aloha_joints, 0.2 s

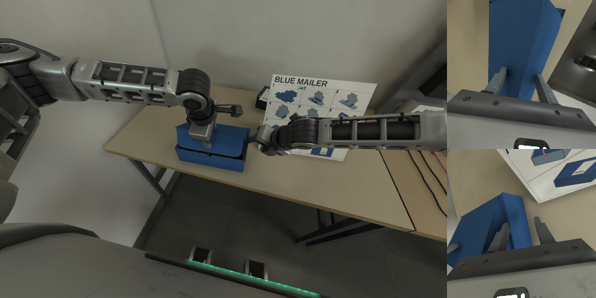R joints 89 32 -116 107 47 -37 107, 480 -31 879, 44 43 -79, -2 -88 -48, 51. L joints 88 41 -97 119 66 -80 -10, 433 125 940, 33 0 -94, -94 2 -33, 60. Torso joints 427. Base. Head 12 52. Camera 112 15 1294, 61 13 -78, 20 -98 0
[1.544, 0.714, -1.697, 2.072, 1.151, -1.389, -0.179, 0.54, 1.560, 0.566, -2.029, 1.868, 0.829, -0.640, 1.864, 0.47, 0.427, 0.000, 0.000, 0.000, 0.205, 0.901]

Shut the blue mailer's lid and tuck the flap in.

[1.509, 0.733, -1.734, 2.140, 0.962, -1.363, -0.088, 0.47, 1.549, 0.541, -2.042, 1.843, 0.834, -0.653, 1.861, 0.46, 0.428, 0.000, 0.000, 0.000, 0.206, 0.898]
